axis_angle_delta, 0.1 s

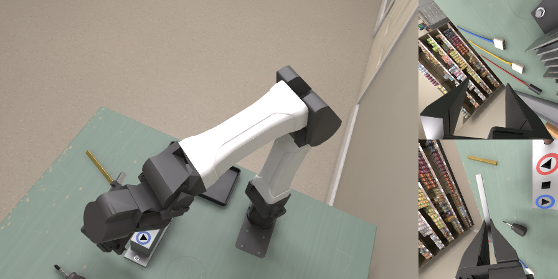R 349 -114 146, 63 -3 -77, -77 9 -63, 9. L 285 322 115, 83 -26 -50, -12 78 -61, 75. Camera 132 216 845, 11 -62 -78, -93 -34 15

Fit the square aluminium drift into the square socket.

right position: -1.3 -0.6 1.6; rotation: 0.68 -0.42 -0.61 14.3; gripper: 0.0
left position: 0.0 0.0 0.0
